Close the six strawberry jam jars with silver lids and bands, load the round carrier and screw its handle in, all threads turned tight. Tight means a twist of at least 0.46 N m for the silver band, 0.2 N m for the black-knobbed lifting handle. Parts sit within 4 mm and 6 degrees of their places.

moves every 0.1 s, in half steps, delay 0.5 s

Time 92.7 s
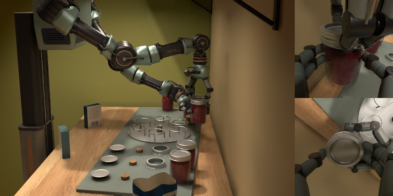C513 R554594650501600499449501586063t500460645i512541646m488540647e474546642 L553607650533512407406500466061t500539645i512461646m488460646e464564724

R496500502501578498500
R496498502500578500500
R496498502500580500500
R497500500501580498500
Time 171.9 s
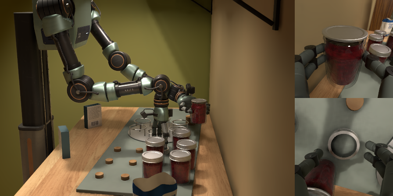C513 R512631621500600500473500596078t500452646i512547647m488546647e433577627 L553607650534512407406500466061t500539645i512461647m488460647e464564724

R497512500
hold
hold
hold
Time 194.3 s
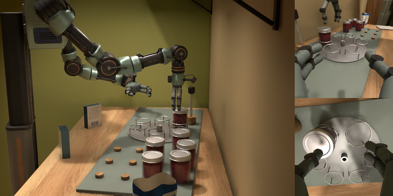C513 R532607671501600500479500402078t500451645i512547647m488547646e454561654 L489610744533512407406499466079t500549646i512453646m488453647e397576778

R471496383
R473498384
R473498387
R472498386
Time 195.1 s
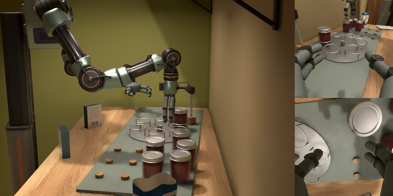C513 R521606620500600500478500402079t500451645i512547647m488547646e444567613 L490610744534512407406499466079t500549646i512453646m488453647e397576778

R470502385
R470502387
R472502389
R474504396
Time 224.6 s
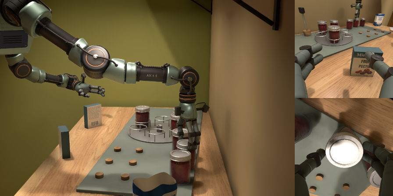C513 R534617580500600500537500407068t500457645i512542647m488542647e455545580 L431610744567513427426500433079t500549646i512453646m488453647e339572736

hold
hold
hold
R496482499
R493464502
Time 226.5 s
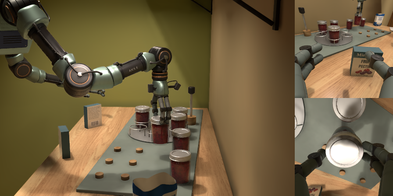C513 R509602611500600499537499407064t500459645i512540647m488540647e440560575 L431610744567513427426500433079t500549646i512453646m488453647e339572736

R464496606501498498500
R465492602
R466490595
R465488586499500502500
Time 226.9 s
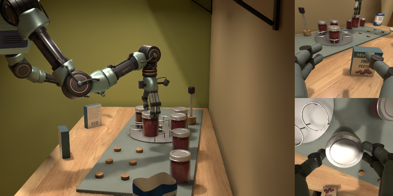C513 R500603637501600500538500407064t500459645i512540647m488540647e433569599 L431610744567513427426500433079t500549646i512453646m488453647e339572736

R471490570
R478496553
R485502532502498501500
R491504516
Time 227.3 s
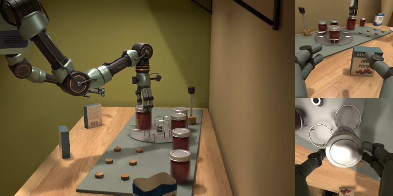C513 R493602660502600501539500408064t500459645i512540647m488540647e427569620 L431610745567513427426500433079t500549646i512453646m488453647e339572736

R495502503
hold
hold
R500498497
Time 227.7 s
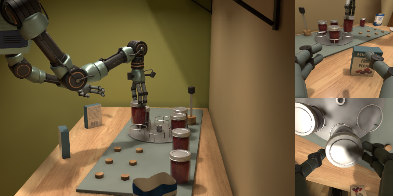C513 R488602673501600500539500408064t500459645i512540647m488540647e423566631 L431610745567512427426500433079t500549646i512453646m488453647e339572736

R500500497
R500508497
R500518497
R501528496
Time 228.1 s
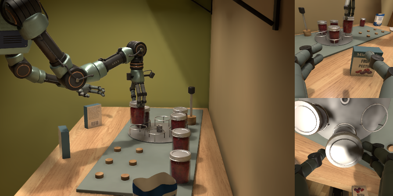C513 R487602674500600500539500408064t500459645i512540647m488540647e423566632 L431610744567513427426500433079t500549646i512453646m488453647e338572736

R501536496500500500500
R500538497
R498534499500500500500
R498526499
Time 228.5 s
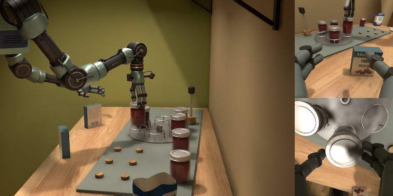C513 R488605674500600500539500408064t500459645i512540647m488540647e423566631 L431610745567513427426500433079t500549646i512453646m488453647e339572736

R498516499
hold
R497502497
hold
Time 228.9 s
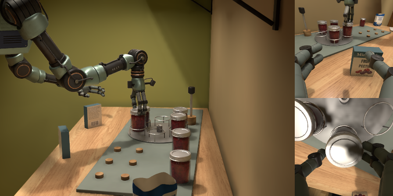C513 R488613673500600500539500408064t500459645i512540647m488540647e422567630 L431610745567513427426500433079t500549646i512453646m488453647e339572736

hold
R500498497
hold
hold
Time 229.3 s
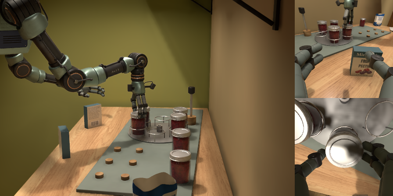C513 R488615674500600500539500408064t500459645i512540647m488540647e422567630 L431610745567513427426500433079t500549646i512453646m488453647e339572736

hold
hold
hold
hold
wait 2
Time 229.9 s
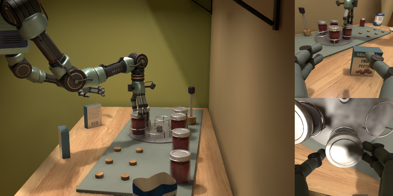C513 R488615674500600500539500408064t500459645i512540647m488540647e422567630 L431610745567513427426500433079t500549646i512453646m488453647e339572736

R497500497500498500500t500512499i500490499m500491499
R497502497500496500500t500501500i500499500m500499500
R497492497500498500500t500498500i500501500m500501500
R497482495500502500500t500498500i500503500m500503500
R502470486500504500500t500497500i500504500m500504500
R508464470t500494500i500506500m500506500
R517470443t500495500i500504500
R525480416
R532486396502502501500
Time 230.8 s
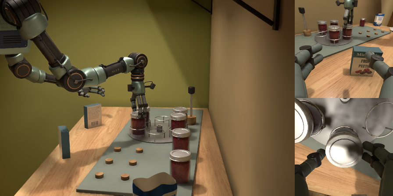C513 R488614673500600500540500409068t500457645i512542647m488541647e422567630 L431610745567513427426500433079t500549646i512453646m488453647e339572736

R537490384
R536492378
R537492381
R537494381
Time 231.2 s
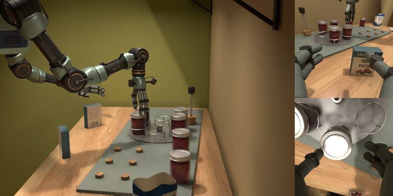C513 R491608665500600500539500408078t500452645i512547647m488547647e425569622 L431610745567512427426500433079t500549646i512453646m488453647e339572736

R535496383500502500500
R534498384
R535498383
R537498381
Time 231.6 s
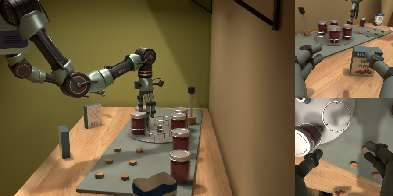C513 R498607644500600500538500408079t500451645i512547647m488547647e431570605 L431610744567513427426500433079t500549646i512453646m488453647e339572736

R535498383
R534500384
R535500383498502499500
R535500383
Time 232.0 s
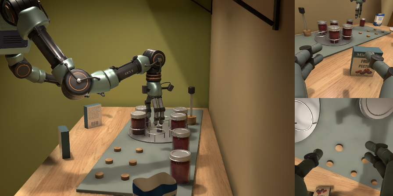C513 R507606615499600500537501407079t500451645i512547647m488547647e437562577 L431610744567513427426500433079t500549646i512453646m488453647e339572736

R533502386
R530504394
R528506406500502500500
R522510429
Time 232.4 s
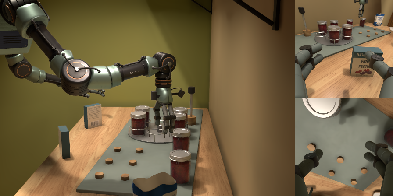C513 R515606589499600500537501407079t500451645i512547647m488547647e440551562 L431610744567513427426500433079t500549646i512453646m488453647e339572736

R513512451
R506512471
R500510487
R495506496
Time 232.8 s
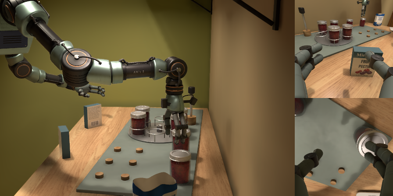C513 R523608564499600501536501407079t500451645i512547647m488547647e445544558 L431610744567513427426500433079t500549646i512453646m488453647e339572736

hold
R497496500
hold
R497498500
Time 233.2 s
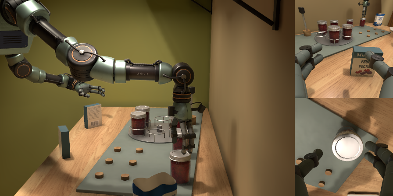C513 R526611554499600501536501407079t500451645i512547647m488547647e448542560 L431610744567513427426500433079t500549646i512453646m488453647e339572736

R496504499498500499500
R494508498
R494512498
R494516498
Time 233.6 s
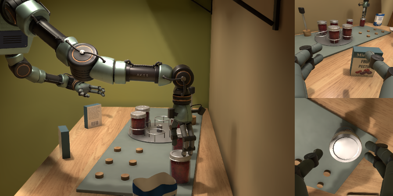C513 R526611554499600500536501407079t500451645i512547647m488547647e448542560 L431610744567513427426500433079t500549646i512453646m488453647e339572736

R496516499
R496510502
R496504502
hold
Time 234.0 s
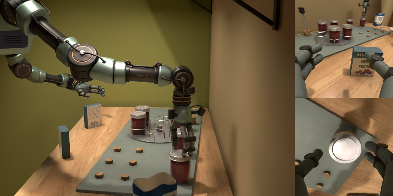C513 R526613553500600500536500407079t500451645i512547647m488547647e447543561 L431610744567513427426500433079t500549646i512453646m488453647e339572736

R497496500
hold
hold
hold
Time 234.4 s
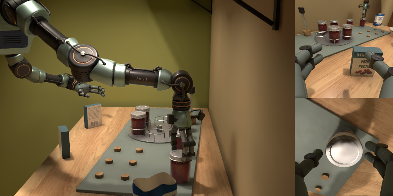C513 R526616553500600500536500407079t500451645i512547647m488547647e448543562 L431610744567513427426500433079t500549646i512453646m488453647e339572736

Rt500506500i500495500m500495500
R494498500
Ri500495500m500495500
Rt500505500i500495500m500495500
Rt500505500i500495500m500495500
Rt500500501i500499500m500499500
Rt500508499i500494499m500494499
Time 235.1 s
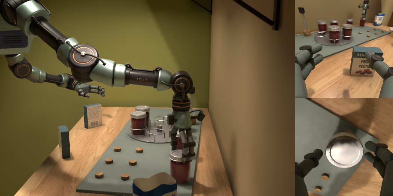C513 R526617553500600500536500407077t500452645i512546647m488547647e448543562 L431610744567513427426500433079t500549646i512453646m488453647e339572736

Rt500517498i500487499m500488499
R497494500t500524495i500482497m500483497
R497482500i500483498m500483498
R496464505t500524495i500481497m500481497
R490446521
R483432541
R474438567
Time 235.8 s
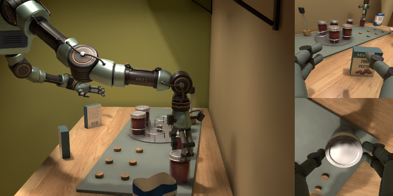C513 R525617553500600500536500407065t500459645i512541647m488541647e447543562 L431610744567513427426500433079t500549646i512453646m488453647e339572736

R468454589501502498500
R467470603
R467480609
R469486610
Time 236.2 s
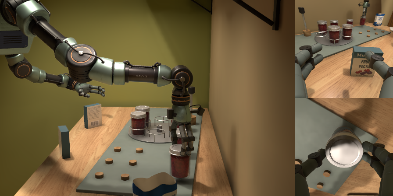C513 R525609556500600499536500407064t500459645i512541646m488540646e445542556 L431610744567513427426500433079t500549646i512453646m488453647e339572736

R470488609502502501500
R473490608
R476492611500502500500
R477494609
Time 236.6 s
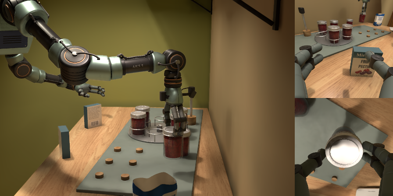C513 R519600575501600500535499406064t500459645i512541646m488540646e441546556 L431610744567513427426500433079t500549646i512453646m488453647e339572736

R481496608
R484498608
R484500608
R487502607500502500500
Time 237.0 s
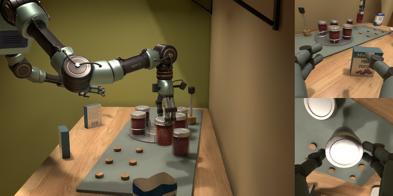C513 R513598599500600500534500406064t500459645i512541646m488540646e441556570 L431610744567513427426500433079t500549646i512453646m488453647e339572736

R491502606
R492504601
R492504588501500498500
R494508571
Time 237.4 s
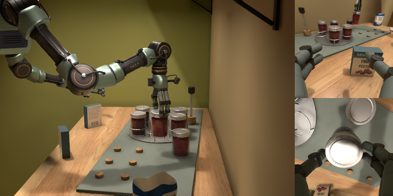C513 R510598623500600500533500406064t500459645i512541646m488540646e441563592 L431610744567513427426500433079t500549646i512453646m488453647e339572736

R495510551
R498510533
R497508516
R497504503
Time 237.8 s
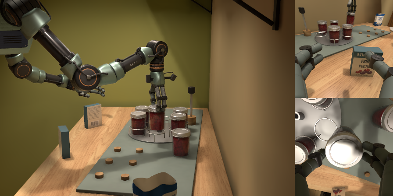C513 R508600646500600499533499405064t500459645i512541646m488540646e440562612 L431610745567513427426500433079t500549646i512453646m488453647e339572736

R498500499
hold
R498496499500502500500
hold
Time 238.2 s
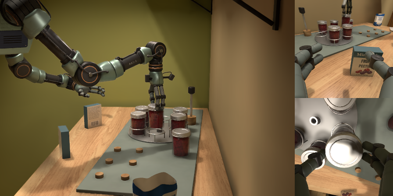C513 R508602657500600500533500405064t500459645i512541646m488540646e439561619 L431610745567513427426500433079t500549646i512453646m488453647e338572736

hold
hold
hold
R498496496
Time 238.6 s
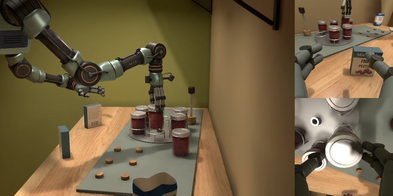C513 R508603657501600500533500405064t500459645i512541646m488540646e439561619 L431610744567513427426500433079t500549646i512453646m488453647e338572736

hold
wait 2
R500510497
R500522497
R498532496
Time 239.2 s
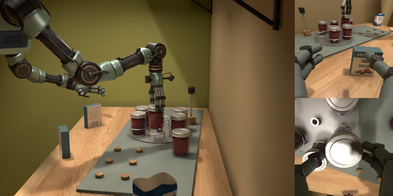C513 R508603657501600500532500405064t500459645i512541646m488540646e439561619 L431610744567513427426500433079t500549646i512453646m488453647e338572736

R498538496
R497538497
R497532500
R498522499
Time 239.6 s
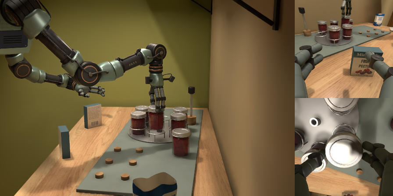C513 R508605657500600500532500405064t500459645i512541646m488540646e439561619 L431610744567513427426500433079t500549646i512453646m488453647e338572736

R498514499500500500500
hold
hold
hold
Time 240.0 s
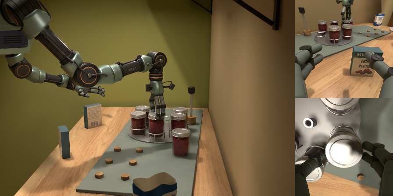C513 R508614657500600500532500405064t500459645i512541646m488540646e438562618 L431610744567513427426500433079t500549646i512453646m488453647e338572736

R498498499
hold
hold
hold
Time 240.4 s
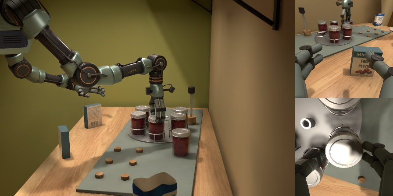C513 R508615657500600500532500405064t500459645i512541646m488541646e438562619 L431610744567513427426500433079t500549646i512453646m488453647e339572736

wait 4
Rt500522496m500482498 L500496500
R498500499500496500500t500511498i500491499m500492499 L509492502501494496500
R497500497500494500500t500499500i500501500m500501500 L523486507503484490500
R497492497500500500500t500498500i500502500m500502500 L550484519507468482500
R495478496500504500500t500498500i500503500m500503500 L572486533511454475500
R492460493t500497500i500504500m500503500 L579490547514444475500t500499500
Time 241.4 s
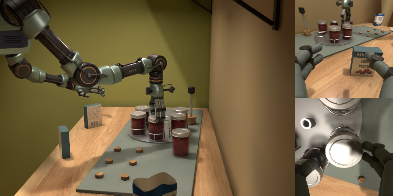C513 R508615657500600500532500405064t500459645i512541646m488540646e438562619 L431610744567513427426500433079t500549646i512453646m488453647e339572736

R484450488t500495500i500505500m500504500 L575496560517436480500
R470460480502500501500i500503500 L566500570517432486500
R461480475 L557504575518432492500
R466494478 L546506579516432500500
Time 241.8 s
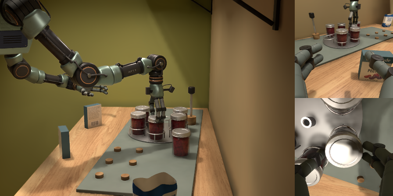C513 R508614657500600500533500406069t500457645i512543647m488542646e438562618 L439607748579508440439509421079t500549646i512453646m488453647e338573733

R476498485m500501500 L537508582515430507500i500501500
R488498492 L526514583513432516500
L518516574507440522500
L508512549503458521500
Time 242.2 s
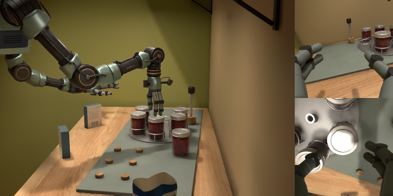C513 R504606654500600500532500405077t500453645i512547647m488546646e435566615 L456607763598500482482526405078t500548646i512453646m488453647e342575726

L501508527501474517500
L496504517500482513500
L497500516498486511500
L498502514500486513500
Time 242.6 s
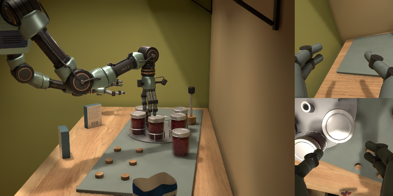C513 R500606651500600500532500405077t500452645i512547647m488546646e433567613 L463609780597505526522535409078t500548646i512453646m488453647e346576722

L501504514500486513500
L500502516500486513500
L497502513498486514500
L495504509497488516500
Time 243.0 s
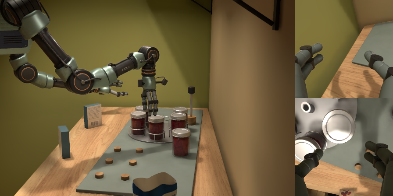C513 R500606651500600500532500405078t500452645i512547647m488547646e433567613 L464612789586518548538541417078t500548646i512453646m488453647e351575719

L496504507495490515500
L496504507494490516500
L496504507496490517500
L493506508493488526500
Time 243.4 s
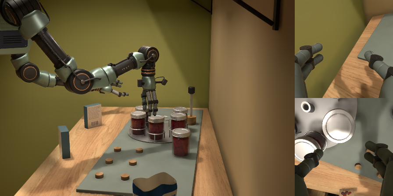C513 R500606651500600500532500405078t500452645i512547647m488547646e433567613 L464614793578526557542544421078t500548646i512453646m488453647e354575718

L490510502486488541500
L488506492478492550500
L486502480473500553500
L481492467470508556500
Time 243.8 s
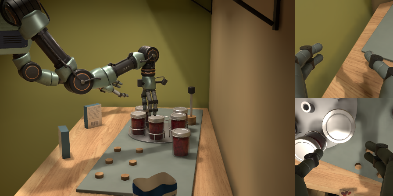C513 R500606651500600500532500405078t500452645i512547647m488547646e433567613 L463615794571536561543546422078t500548646i512453646m488453647e356574718

L476484458466516555500
L472474450464522551500
L466462444463530550500
L465456443464532545500
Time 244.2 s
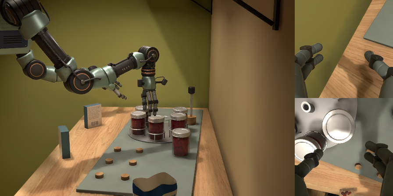C513 R500606651500600500532500405078t500452645i512547647m488547646e433567613 L461618794550563559533549420078t500548646i512453646m488453647e364570720

L463452447465532538500
L465452454468530531500
L469456465475526523500
L476468476481518516500
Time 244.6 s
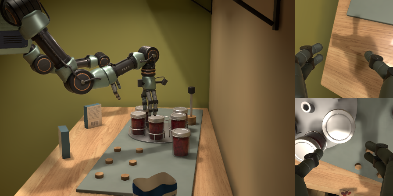C513 R500606651500600500532500405078t500452645i512547647m488547646e433567613 L456616786529587539508538408078t500548646i512453646m488453647e370566723

L482478484488512511500
L489490491495506506500
L495494496
hold
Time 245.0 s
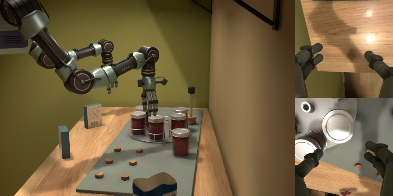C513 R500606651500600500532500405078t500452645i512547647m488547646e433567613 L449607774508599510477512403078t500548646i512453646m488453647e376560727

hold
hold
L497498500 B500500498
B501499491
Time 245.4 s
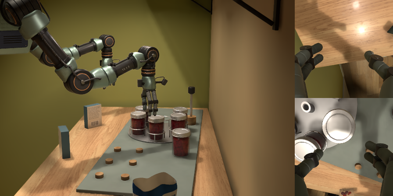C513 R500606651500600500532500405078t500452645i512547647m488547646e433567613 L445602770500600500467500406078t500548646i512453646m488453647e378557729

B503498482
B505496472
B507495462
B508494453
B509493447
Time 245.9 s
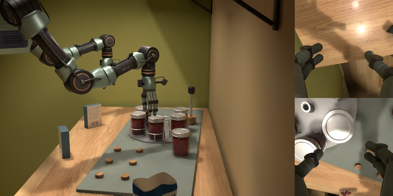C513 R500606651500600500532500405078t500452645i512547647m488547646e433567613 L446602770500600500467500406078t500548646i512453646m488453647e378557729

B510492440
B511491433
B511491428
B512490425
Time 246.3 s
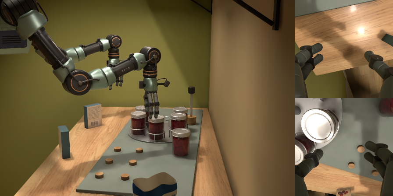C513 R503606636500600500523500403078t500452645i512547647m488547646e432567602 L461602759500600500458500409078t500548646i512453646m488453647e392557724

B512490422
B513489420
B513490420
B513489419
